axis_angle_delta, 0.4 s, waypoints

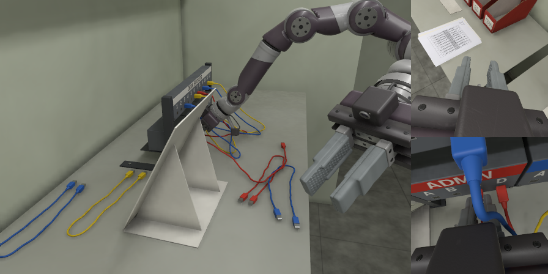R 684 -165 89, 70 0 -71, 0 -100 1, 14. L 317 526 364, 55 64 -53, 76 -65 -1, 29. Base. Camera 364 848 563, 24 -88 -41, -97 -26 -1

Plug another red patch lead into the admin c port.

right position: 0.1 0.1 0.0; rotation: -0.10 -0.99 0.07 0.8; gripper: 2.9
left position: 0.3 0.0 -0.1; rotation: 0.23 0.97 0.01 0.1
base: 0.0 0.0 0.0
